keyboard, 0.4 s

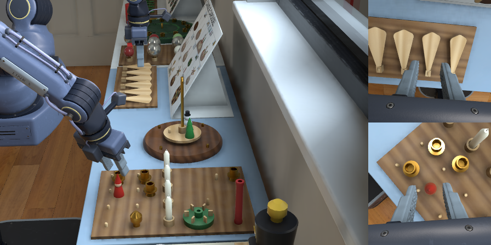R -160 656 1098, 23 91 36, 84 0 -54, 36. L -144 619 1698, 0 100 0, 6 0 -100, 30. Base. Camera 743, 0 44 90, 100 1 0

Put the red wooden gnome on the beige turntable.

R> a1 f4
